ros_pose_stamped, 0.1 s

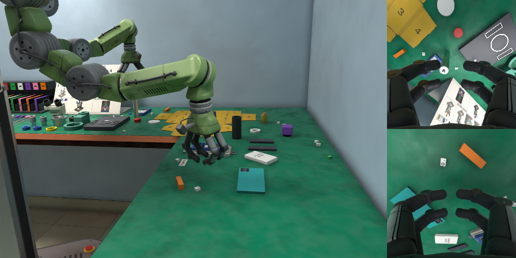R 501 -428 63, 8 4 -100, -46 89 0, 14, tips 18 -14 131, 18 15 131, -18 14 130, -18 -15 131. L 449 431 200, 0 0 -100, -94 -35 0, 34, tips 18 25 130, 18 -25 131, -18 -25 130, -18 25 131. Base. Camera 191 -1222 398, 32 91 -27, 94 -34 -3
right_pose: {position: {x: 0.5011, y: -0.4276, z: 0.0628}, orientation: {x: -0.237, y: 0.970, z: 0.011, w: 0.046}}
right_gripper: {position: 0.0136}
right_thumb: {thumb_x: 0.0183, thumb_y: -0.0145, thumb_z: 0.1310}
right_index: {index_x: 0.0184, index_y: 0.0151, index_z: 0.1309}
right_middle: {middle_x: -0.0184, middle_y: 0.0142, middle_z: 0.1301}
right_ring: {ring_x: -0.0184, ring_y: -0.0149, ring_z: 0.1307}
left_pose: {position: {x: 0.4485, y: 0.4311, z: 0.2004}, orientation: {x: 0.820, y: -0.572, z: 0.002, w: 0.000}}
left_gripper: {position: 0.0342}
left_thumb: {thumb_x: 0.0184, thumb_y: 0.0253, thumb_z: 0.1305}
left_index: {index_x: 0.0184, index_y: -0.0249, index_z: 0.1309}
left_middle: {middle_x: -0.0184, middle_y: -0.0250, middle_z: 0.1304}
left_ring: {ring_x: -0.0184, ring_y: 0.0248, ring_z: 0.1306}
base: {forward: 0.0000, left: 0.0000, turn_left: 0.000}

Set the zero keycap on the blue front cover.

right_pose: {position: {x: 0.4839, y: -0.4541, z: 0.0601}, orientation: {x: -0.091, y: 0.995, z: 0.005, w: 0.043}}
right_gripper: {position: 0.0138}
right_thumb: {thumb_x: 0.0183, thumb_y: -0.0144, thumb_z: 0.1310}
right_index: {index_x: 0.0184, index_y: 0.0150, index_z: 0.1309}
right_middle: {middle_x: -0.0184, middle_y: 0.0143, middle_z: 0.1301}
right_ring: {ring_x: -0.0184, ring_y: -0.0146, ring_z: 0.1310}
left_gripper: {position: 0.0339}
left_thumb: {thumb_x: 0.0184, thumb_y: 0.0254, thumb_z: 0.1305}
left_index: {index_x: 0.0184, index_y: -0.0249, index_z: 0.1310}
left_middle: {middle_x: -0.0184, middle_y: -0.0251, middle_z: 0.1304}
left_ring: {ring_x: -0.0184, ring_y: 0.0248, ring_z: 0.1305}
